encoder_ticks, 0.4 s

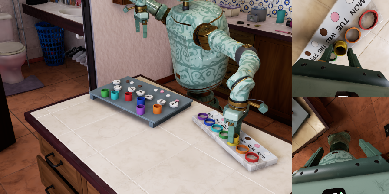R joints 138 33 -87 124 -91 111 -123, 354 -97 224, 0 0 -100, 0 -100 0, 110. L joints 82 94 -69 48 127 -108 -67, 304 781 55, 0 0 -100, 83 55 0, 45. Torso joints 203. Base. Camera 931 1592 701, -30 -84 -44, -94 34 -1
3615,2419,1053,3463,1009,3307,646,110,2979,3114,1259,2597,3493,815,1285,45,203,0,0,2048

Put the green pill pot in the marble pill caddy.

3615,2420,1053,3464,1009,3307,646,110,2996,3116,1296,2605,3486,758,1320,45,203,0,0,2048
